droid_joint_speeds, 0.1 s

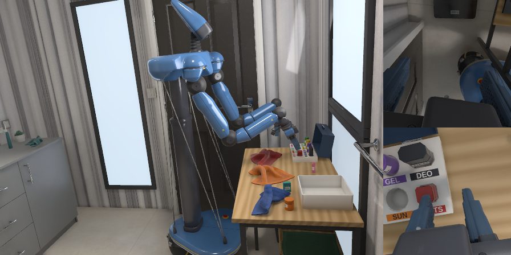R joints -20 20 98 -6 -94 13, 605 -53 99, 42 4 -91, 8 -100 0, 39. L joints 32 16 96 0 -112 -32, 458 449 36, 0 0 -100, 0 -100 0, 94. Torso joints 649. Base. Camera 625 -1838 712, -34 91 -25, 94 32 -11

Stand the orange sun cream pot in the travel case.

[0.44, -0.15, 0.30, 0.13, -0.16, -0.25, 0.55, 0.01, 0.01, -0.01, 0.00, 0.01, 0.00, 0.00, 0.000, 0.000, 0.000, 0.00]
